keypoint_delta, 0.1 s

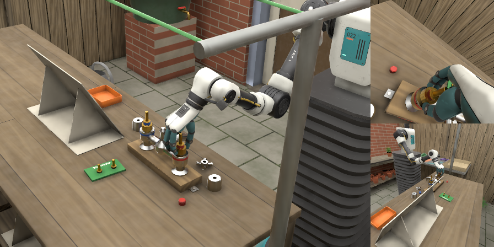R 3 827 1246, 0 100 1, -84 0 -54, 30, tips 15 24 124, 24 69 126, 6 69 125, -10 42 57, -22 41 51. Base. Camera 949, 1 51 86, 100 -2 0

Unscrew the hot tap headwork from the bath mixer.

R500500500477499504526500498t500515497i499490498m500493498r500502499l500501499 B500500500
